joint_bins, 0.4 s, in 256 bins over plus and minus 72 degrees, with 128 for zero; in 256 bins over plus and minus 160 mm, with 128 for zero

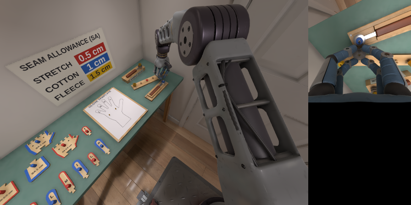R joints -49 61 58 0 61 -111, 777 553 61, 0 -1 -100, -94 34 0, 10, tips 19 -13 146, 18 13 146, -18 10 145, -18 -12 145. Torso joints 392. Camera 276 234 573, 46 35 -82, 60 -80 0

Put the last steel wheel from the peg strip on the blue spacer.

129 122 142 128 120 127 0 128 128 128 128 128 128 128 128 128 128 128 128 128
